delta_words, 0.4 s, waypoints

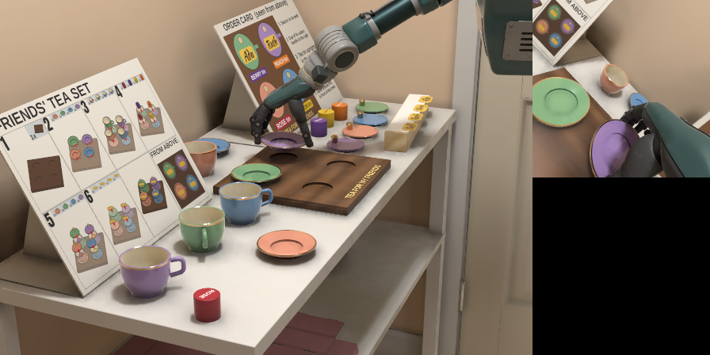R 22 592 1733, -3 100 2, -98 -3 20, 92, tips 15 -11 123, 21 95 125, 4 96 125, -13 94 121, -28 92 108. Base. Camera 1433, -1 36 93, 100 2 0

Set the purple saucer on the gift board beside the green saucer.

R down 1 away 7 tipaway 0 close 15t501507502i500494500m500499500r500499500l500501500 B500500500
